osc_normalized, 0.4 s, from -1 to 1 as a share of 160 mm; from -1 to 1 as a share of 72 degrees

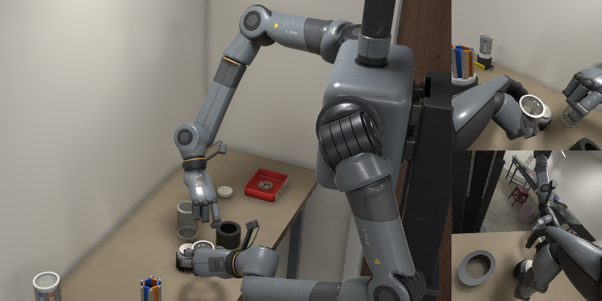R 418 -59 116, -1 2 -100, -52 85 2, 34, tips 17 12 111, 27 81 112, 6 44 75, -13 40 66. L 391 59 97, 36 -74 -56, -90 -44 0, 49, tips 17 -13 124, 26 -79 124, 6 -78 125, -14 -42 57. Camera 0 1388 1198, 22 -84 -50, -96 -26 3

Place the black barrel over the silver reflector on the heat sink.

[-0.141, -0.217, 0.003, 0.004, -0.005, 0.223, 0.29, 0.000, 0.000, 0.000, 0.000, 0.000, 0.000, 0.000, 0.000, 0.000, 0.000, 0.000, 0.000, 0.263, -0.280, 0.103, 0.000, 0.000, 0.000, 0.29, 0.000, 0.000, 0.000, 0.000, 0.000, 0.000, 0.000, 0.000, 0.000, 0.000, 0.000, 0.000]
